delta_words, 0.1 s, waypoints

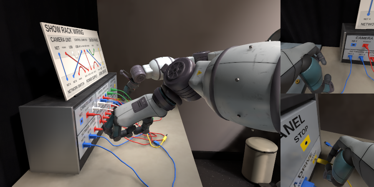R -126 402 1279, -45 88 -12, 7 17 98, 0, tips 23 43 133, 27 69 135, 9 54 81. L -43 275 528, -16 88 44, 94 0 34, 21, tips 24 -29 133, 25 -87 135, 9 -54 92. Base. Camera 1275, 0 26 97, 100 1 0

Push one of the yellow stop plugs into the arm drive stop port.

R left 4 tipaway 0 open 1t503515493i503486492m500501500 L left 1 away 1 tipright 1 open 1t501499500i500499500m500500500 B500500500
